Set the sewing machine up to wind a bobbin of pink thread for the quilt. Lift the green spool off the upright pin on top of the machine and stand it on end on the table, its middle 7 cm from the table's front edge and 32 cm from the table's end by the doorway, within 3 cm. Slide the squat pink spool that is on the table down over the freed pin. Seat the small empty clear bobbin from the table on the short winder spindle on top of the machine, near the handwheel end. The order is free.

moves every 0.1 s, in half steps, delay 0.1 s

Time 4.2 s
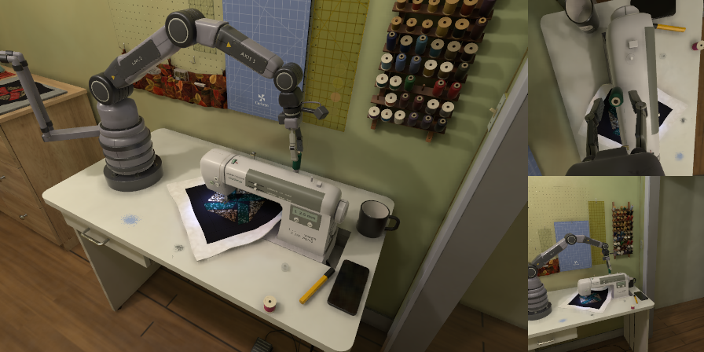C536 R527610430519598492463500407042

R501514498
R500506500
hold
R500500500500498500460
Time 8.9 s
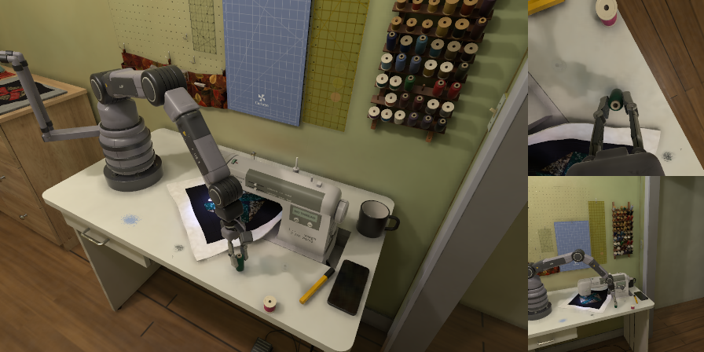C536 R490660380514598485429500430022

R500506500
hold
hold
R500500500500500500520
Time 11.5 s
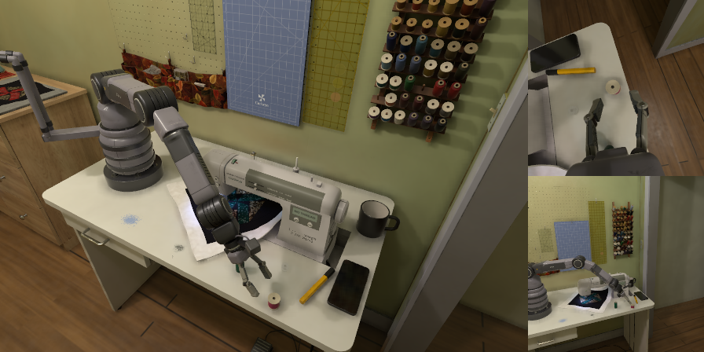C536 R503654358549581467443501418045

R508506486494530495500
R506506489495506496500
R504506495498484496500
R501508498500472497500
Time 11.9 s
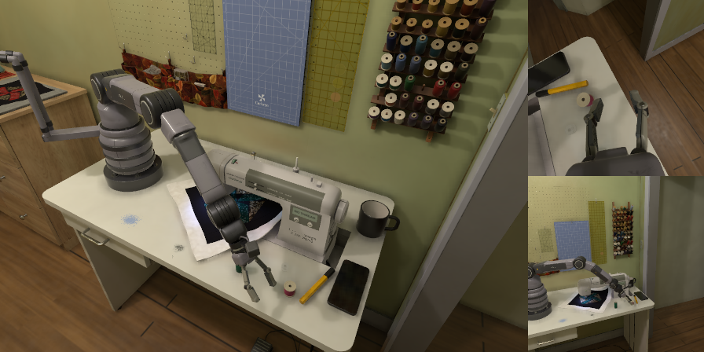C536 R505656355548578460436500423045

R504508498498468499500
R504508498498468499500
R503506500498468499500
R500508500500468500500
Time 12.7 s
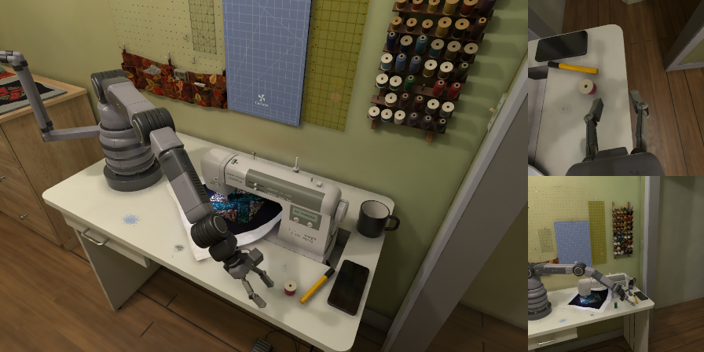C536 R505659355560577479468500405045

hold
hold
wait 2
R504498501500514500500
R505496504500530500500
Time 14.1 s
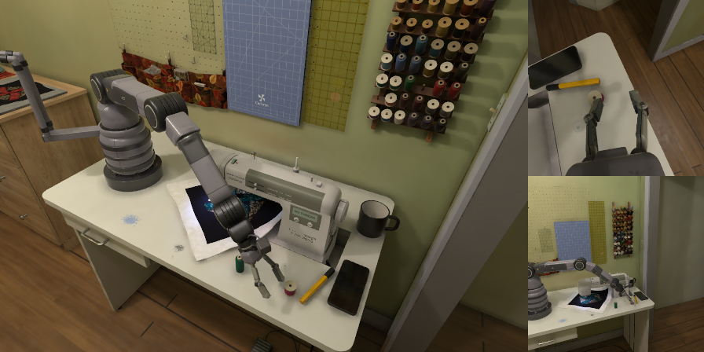C536 R512656360549578463439500420045

R534506531502520504500
R531512526502528501500
R524514521502528501500
R516514515502520501500
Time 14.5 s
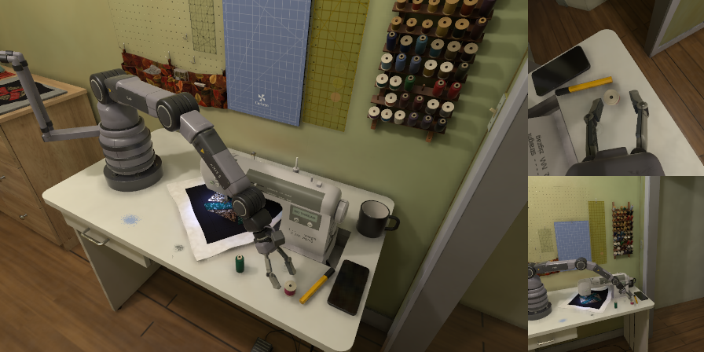C536 R519658366540580456426500433045

R510510507500512500500
R503508502
hold
R500500500
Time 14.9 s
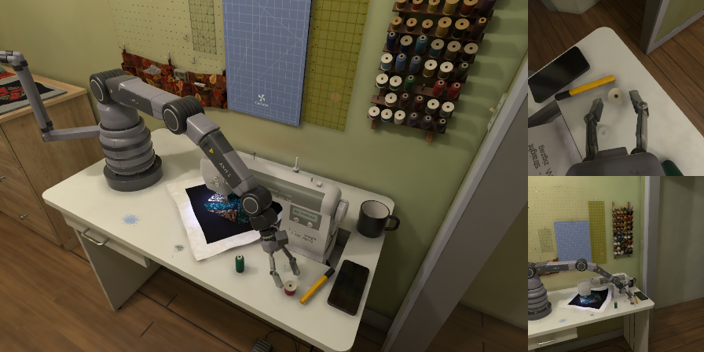C536 R520659367539580454424500435045

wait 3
R502508497
R506514495
R506520495
R505520496
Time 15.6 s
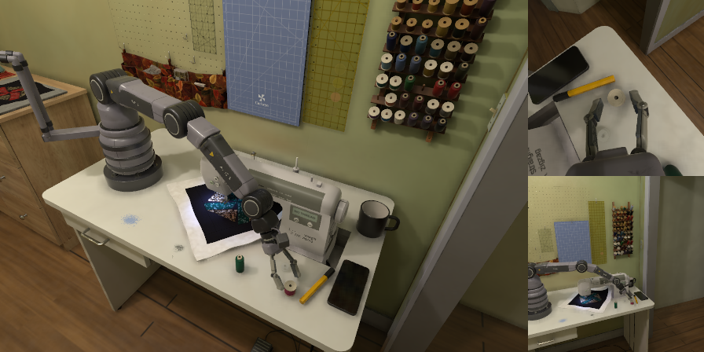C536 R521662366539580454424500435045

R501522498
R501520498
R501522498
R501520498
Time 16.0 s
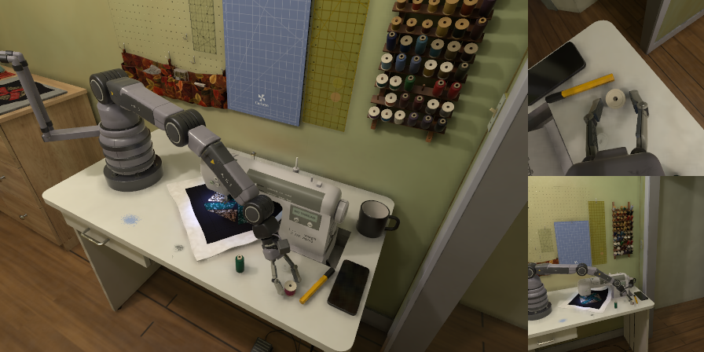C536 R521666366539580454424500435045

R500514500
R500506500
hold
hold
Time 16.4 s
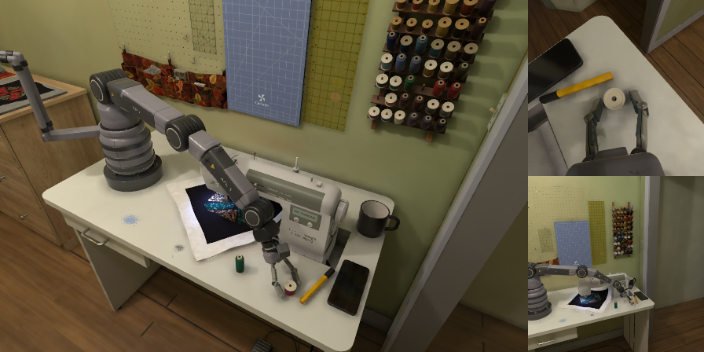C536 R521668366539580454424500435045

R500500500500500500460
R500500500500500500460
R500500500500500500460
R500500500500500500463
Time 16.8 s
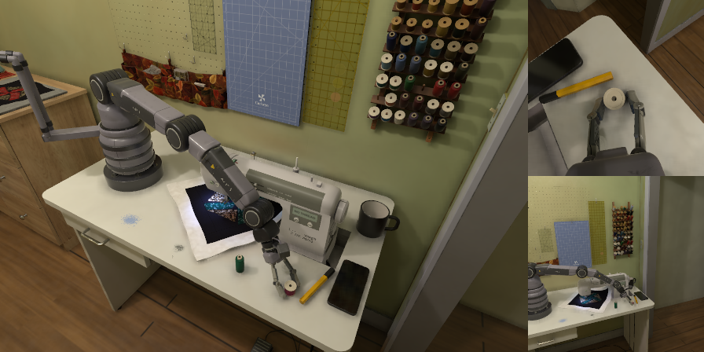C536 R521668366539580454424500435030

hold
hold
hold
hold
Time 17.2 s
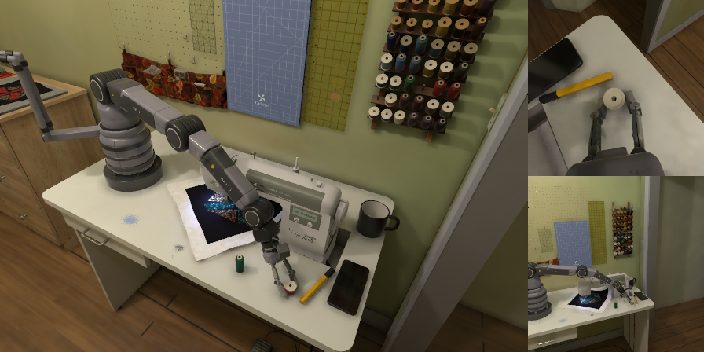C536 R521668366539580454424500435029

R500472503
R501442508500498500500
R504416525500492500500
R504410545502488501500
R505402556500486500500
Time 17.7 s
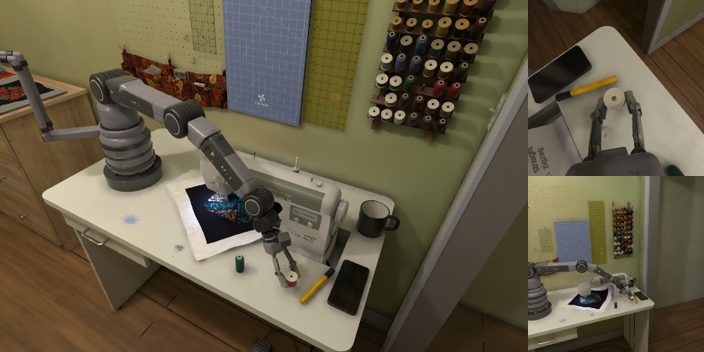C536 R522653371541580456427500432029

R506402559500484500500
R504404558500484500500
R504404558502484501500
R504404558502484501500
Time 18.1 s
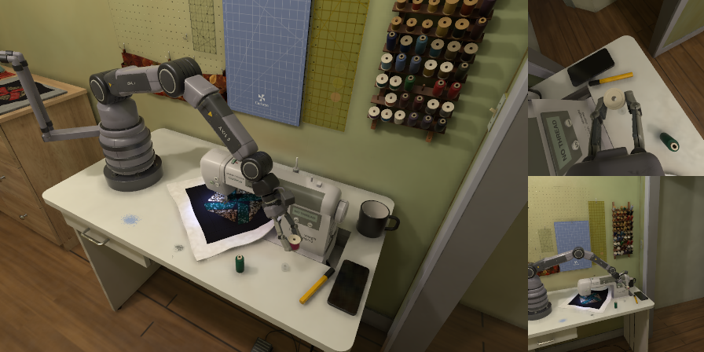C536 R522633383546580461435500424029

R505404556500484500500
R506404559500482500500
R506408562500482500500
R506418572500482500500
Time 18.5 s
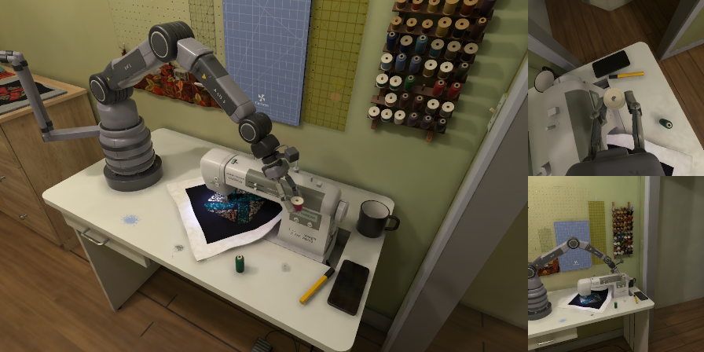C536 R523613395550580467445500416029

R506430585500482500500
R508454596502484501500
R509474604500484500500
R508490606500484500500
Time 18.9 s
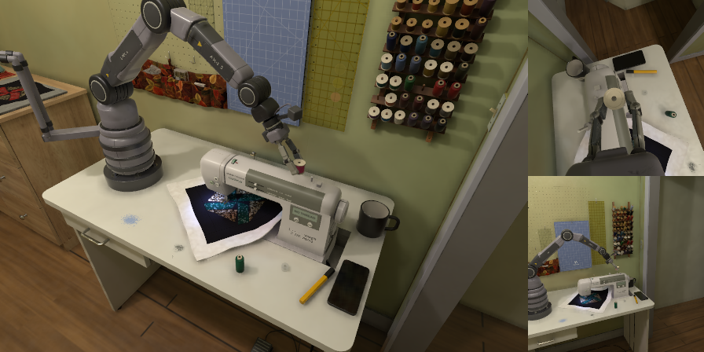C536 R525602415554580473456500410029

R506500599500486500500
R504516571500490500500
R502526537500494500500
R502522511
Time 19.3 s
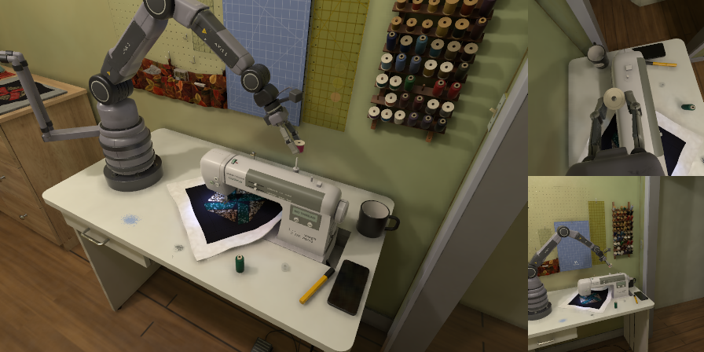C536 R526604430556580477462500407029

R500510503
hold
hold
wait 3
R500508500
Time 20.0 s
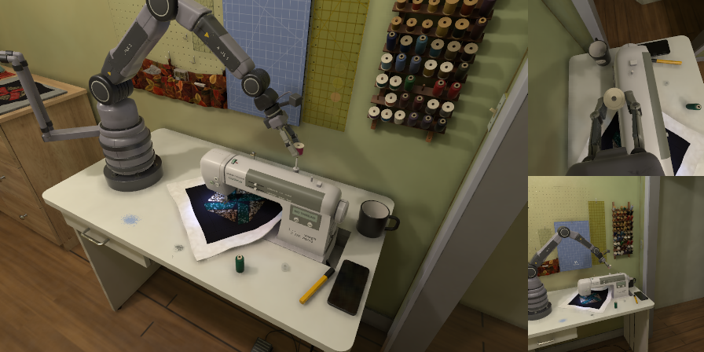C536 R526606430556580478463500407029

R498514499
R497516500
R500512500
R500510500
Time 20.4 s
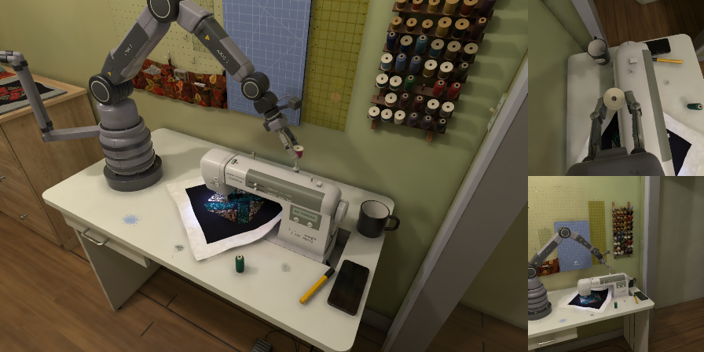C536 R526609430556580478463500407029

R500510500
R500508500
R500506500
R500504500
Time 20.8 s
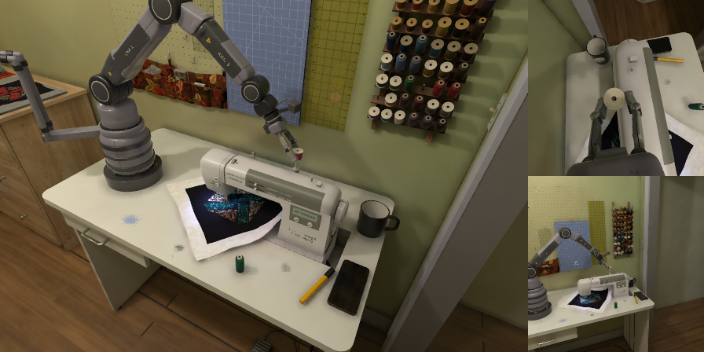C536 R526610430556580478463500407029

hold
hold
hold
R500510500
R500520500
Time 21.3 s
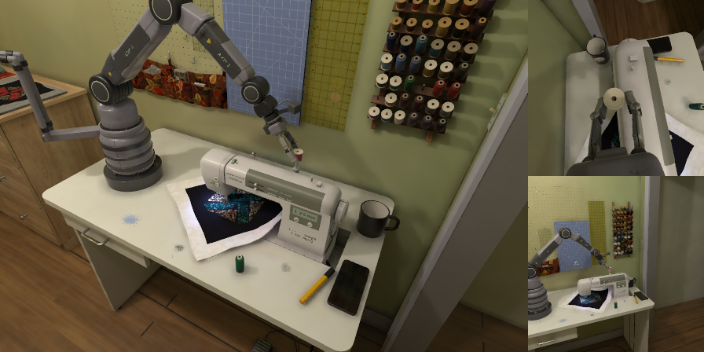C536 R526611430556580478463500407029

R500524500
R500524500
R500524500
R500522500
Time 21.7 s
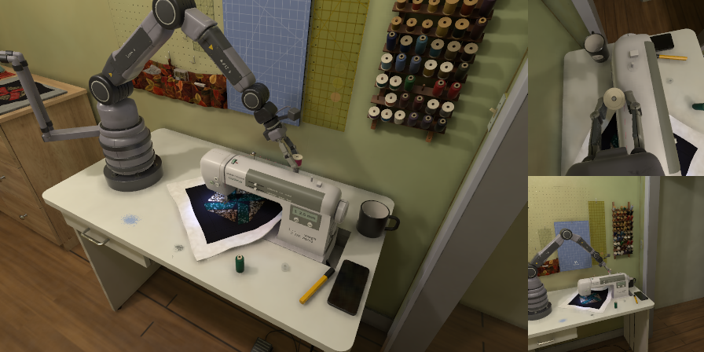C536 R526617430556580478463500407029

R500514500
R499508502
hold
R500502500
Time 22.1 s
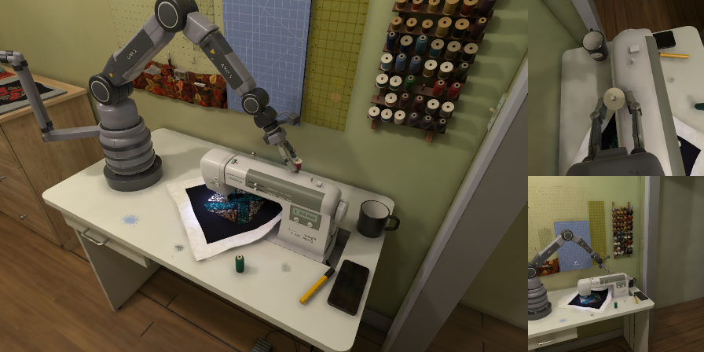C536 R526618431556580478463500407029

hold
hold
R500500500500500500516
hold
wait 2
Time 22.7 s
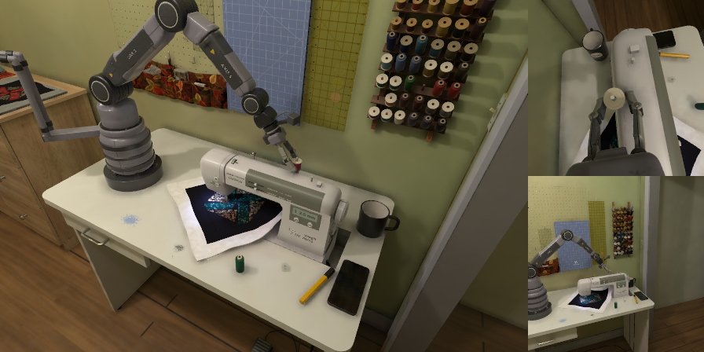C536 R526618431556580478463500407040

hold
hold
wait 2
R500474500
R500444500
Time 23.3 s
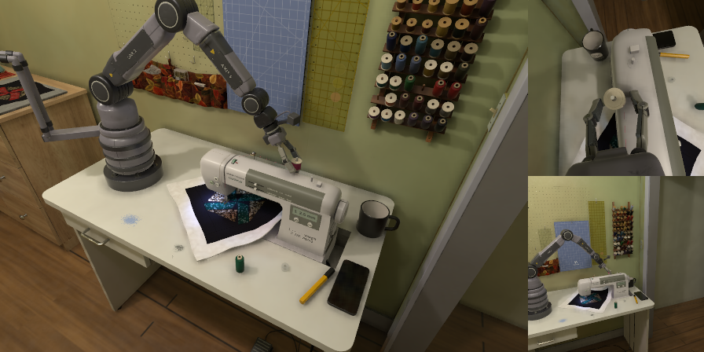C536 R526615431556580478463500407046

R501414498
R499406492502500501490
R496422459502504504500
R492454424504506508500
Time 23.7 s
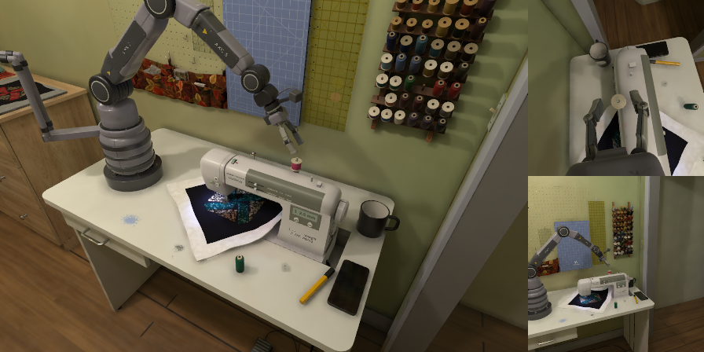C536 R526599427555581478462500407042

R489484402506508509500
R486502395506510509500
R488528399506510509500
R490550407504510511500
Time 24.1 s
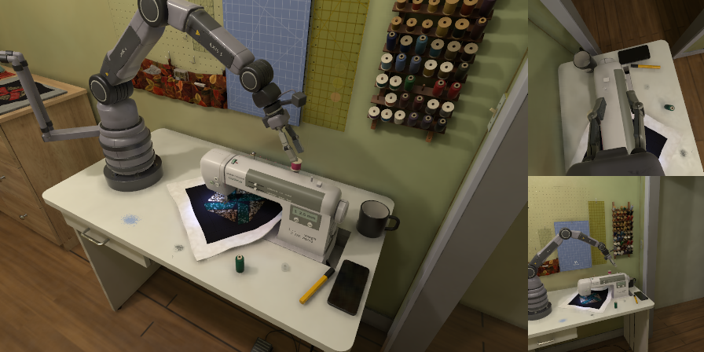C536 R523601404547586478455501410036

R490574427506510512500
R492590447507510510500
R494604461506512509500
R496604469504510508500
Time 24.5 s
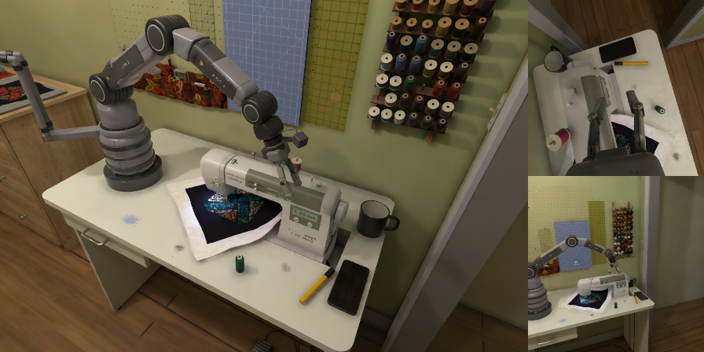C536 R521617394539590479449501414036

R496606472504510511500
R496606472504508511500
R496604472506508509500
R496604472506510509500
